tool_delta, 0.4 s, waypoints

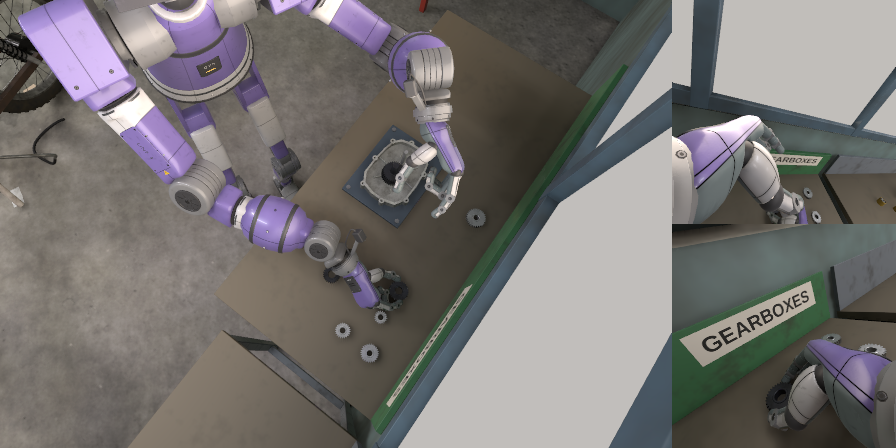R 134 1068 136, 80 60 4, 5 1 -100, 25, tips 15 18 124, 15 72 125, 6 43 73, -10 41 65. L 142 777 264, -47 58 -67, -82 0 58, 43, tips 15 -7 124, 15 -87 125, 6 -43 74, -10 -40 66. Base. Camera 1081, -1 96 27, 100 1 0

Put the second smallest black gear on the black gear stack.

R502500498500500500484t500514497i501486497m500500496r500500496 L500500500500500500501t500500500i500500500m500500500r500500500
